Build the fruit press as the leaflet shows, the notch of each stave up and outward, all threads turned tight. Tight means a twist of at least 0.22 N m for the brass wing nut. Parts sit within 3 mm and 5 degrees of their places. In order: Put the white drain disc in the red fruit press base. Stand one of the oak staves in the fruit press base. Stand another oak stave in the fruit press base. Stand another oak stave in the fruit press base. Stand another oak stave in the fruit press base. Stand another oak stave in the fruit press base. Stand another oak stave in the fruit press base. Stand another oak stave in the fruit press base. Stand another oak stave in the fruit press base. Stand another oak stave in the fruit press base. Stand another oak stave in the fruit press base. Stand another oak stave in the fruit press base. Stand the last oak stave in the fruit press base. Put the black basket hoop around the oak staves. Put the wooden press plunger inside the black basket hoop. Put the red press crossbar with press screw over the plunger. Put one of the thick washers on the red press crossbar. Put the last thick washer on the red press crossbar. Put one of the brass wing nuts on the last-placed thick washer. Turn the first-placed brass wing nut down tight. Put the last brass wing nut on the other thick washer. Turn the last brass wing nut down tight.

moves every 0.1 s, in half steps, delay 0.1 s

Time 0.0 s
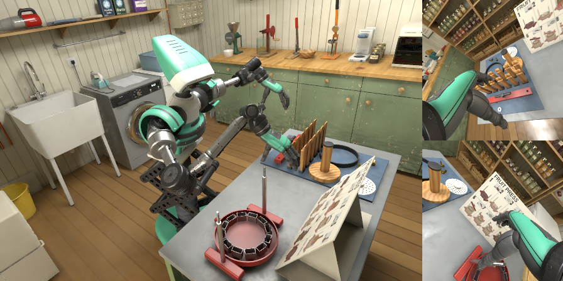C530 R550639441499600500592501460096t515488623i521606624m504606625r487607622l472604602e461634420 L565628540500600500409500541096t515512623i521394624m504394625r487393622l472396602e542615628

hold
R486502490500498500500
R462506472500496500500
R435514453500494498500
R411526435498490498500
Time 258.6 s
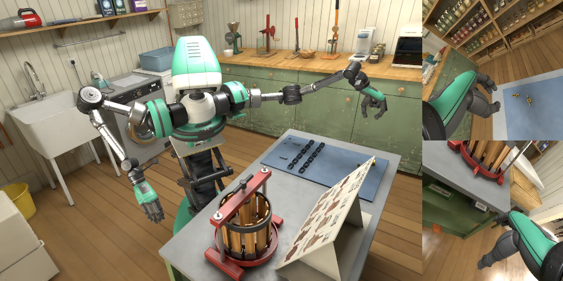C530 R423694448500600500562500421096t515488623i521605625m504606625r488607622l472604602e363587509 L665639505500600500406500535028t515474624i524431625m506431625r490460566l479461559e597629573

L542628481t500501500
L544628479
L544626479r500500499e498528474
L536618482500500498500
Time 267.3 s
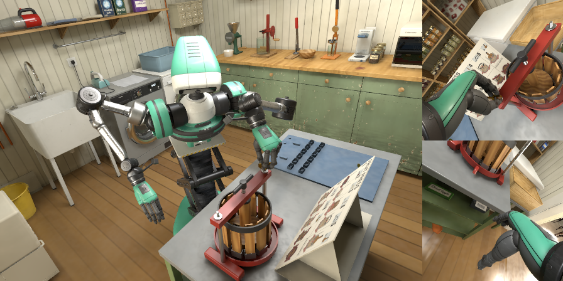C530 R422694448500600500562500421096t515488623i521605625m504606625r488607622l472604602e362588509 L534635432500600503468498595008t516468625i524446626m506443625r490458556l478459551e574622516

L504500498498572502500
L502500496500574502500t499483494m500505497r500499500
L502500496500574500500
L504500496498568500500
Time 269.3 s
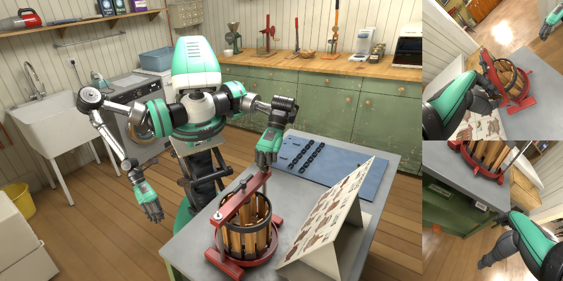C530 R422694448500600500562500421096t515488623i521605625m504606625r488607622l472604602e362588509 L534635432501600502562498578006t515466624i524446626m507444625r490457556l478459551e575627517

Lt502491498m499505498
Lt502490497
L502504496500494500500t502489496i499506498m499506497
L502506496500468500500
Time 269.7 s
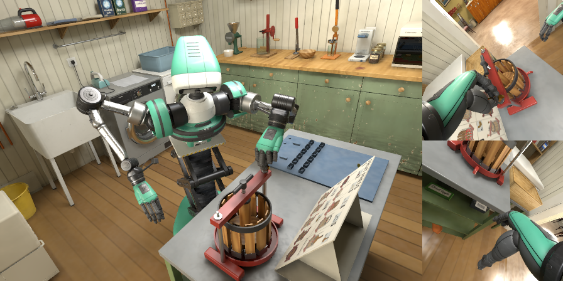C530 R422694448500600500562500421096t515488623i521605625m504606625r488607622l472604602e362588509 L534635432501600502562498578000t515462623i523449625m506445625r490457556l478459551e575626517

L502510496500446500500
L502512498500458500500
L502516498
L502518498500508498500
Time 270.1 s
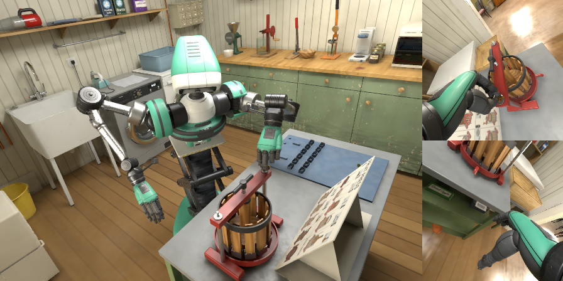C530 R422694448500600500562500421096t515488623i521605625m504606625r488607622l472604602e362588509 L534635432501600501539499592000t513462623i524451624m506444625r490457556l478459551e577626519

L502522498500524498500
L502522496502536500500
L502522496502540500500
L502522496502528500500
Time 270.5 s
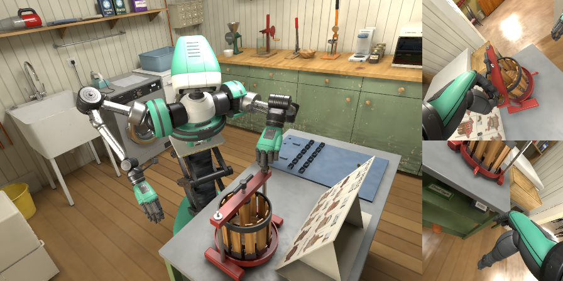C530 R422694448500600500562500421096t515488623i521605625m504606625r488607622l472604602e362588508 L534635432501600501555499583000t515463623i524450624m506445624r490457556l478459551e576627518

hold
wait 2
L502516498t503478491i497509496m499509495r500500501l501500501
L502510498t503474489i497511495m499511494l500500501
L502504496500500502500t502484494i498503498m500504497r500501502
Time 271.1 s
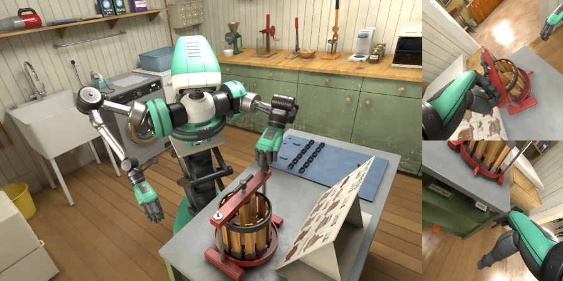C530 R422694448500600500562500421096t515488623i521605625m504606625r488607622l472604602e362588509 L534635432501600501562498578000t515462623i524450624m506446624r490457556l478459551e575627517

L502498498t501503499i501488501m501490500r500503504l500501503
L502498498498500502500t500517501i500479502m501481501r500501504l501501505
Lt500521502i501480501m500481502r500501507l501501504
Lt499516502i499485500
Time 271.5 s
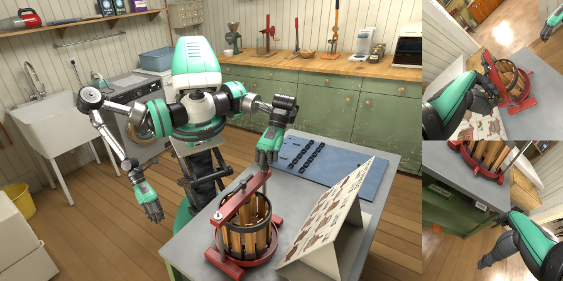C530 R423694448500600500562500421096t515488623i521605625m504606625r488607622l472604602e362587509 L534634432500600501562499578021t515470624i525436626m507433625r490459561l478460555e575627517

L500500500t500506500m500496500r500501504l500500502
L500500500r500500502
L500500498l500500502
hold
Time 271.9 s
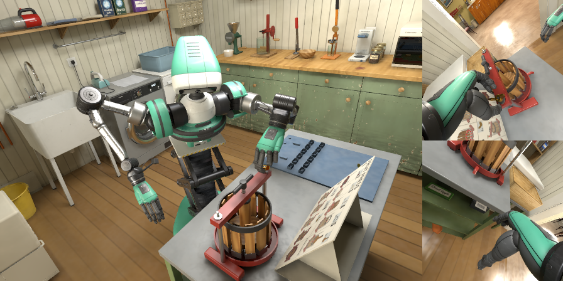C530 R422694448500600500562500421096t515488623i521605625m504606625r488607622l472604602e362587509 L534634432500600500562500578040t515481624i524426625m506425625r490460566l478460558e575627517

L498502498
L498502498l501501501
L496504496
L496504494
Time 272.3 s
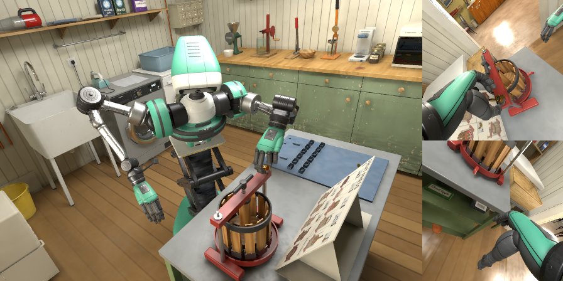C530 R422694448500600500562500421096t515488623i521605625m504606625r488607622l472604602e362588509 L534635431500600500562500578040t515481624i523425625m506425625r490460566l478460559e575627517

L496506494
L496508498
L498508500
hold
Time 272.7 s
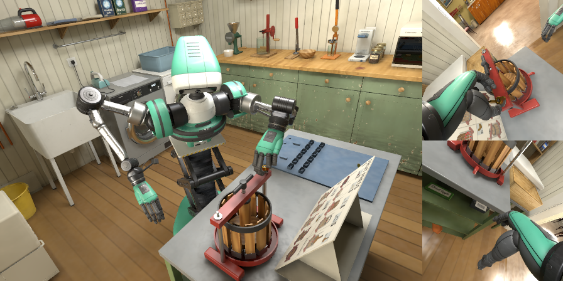C530 R422694448500600500562500421096t515488623i521605625m504606625r488607622l472604602e362588509 L533636430500600501562500578040t515481624i523425625m506425625r490460566l479461559e574628516

hold
hold
L512498486500484500500
L522498472500468500500e500486500
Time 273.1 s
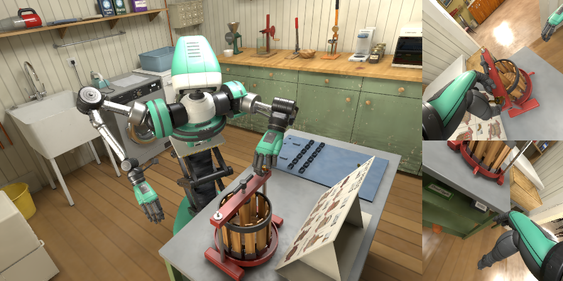C530 R422694448500600500562500421096t515488623i521605625m504606625r488607622l472604602e362588509 L533637430500600501561500579040t515481624i523425625m506425625r490460566l479461559e574628516

L516500464500460500500
L506500462500460500500
L490498468498460500500
L480500476498460498500
